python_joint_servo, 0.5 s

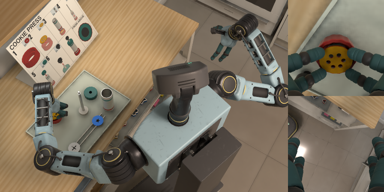R joints -48 41 88 142 -89 107 -132, 255 -445 258, 41 1 -91, 66 -70 29, 112, tips 19 -66 131, 19 66 131, -19 66 131, -19 -66 131. L joints 57 37 -63 76 64 -88 86, 543 240 26, 0 0 -100, -59 -80 0, 29, tips 19 22 109, 19 -23 109, -19 -22 109, -19 22 109. Torso joints 778. Base. Camera -287 457 1584, 36 -33 -87, -65 -76 1
right.servo_j([-0.839, 0.718, 1.543, 2.486, -1.561, 1.859, -2.303])
right.gripper.move(0.112)
right.move_thumb(0.019, -0.066, 0.131)
right.move_index(0.019, 0.066, 0.131)
right.move_middle(-0.019, 0.066, 0.131)
right.move_ring(-0.019, -0.066, 0.131)
left.servo_j([0.987, 0.652, -1.097, 1.322, 1.110, -1.540, 1.500])
left.gripper.move(0.029)
left.move_thumb(0.019, 0.022, 0.109)
left.move_index(0.019, -0.023, 0.109)
left.move_middle(-0.019, -0.022, 0.109)
left.move_ring(-0.019, 0.022, 0.109)
torso.move(0.778)
base.move(0.000, 0.000, 0.000)

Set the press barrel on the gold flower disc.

left.gripper.move(0.037)
left.move_thumb(0.019, 0.027, 0.111)
left.move_index(0.019, -0.027, 0.111)
left.move_middle(-0.019, -0.027, 0.111)
left.move_ring(-0.019, 0.027, 0.111)
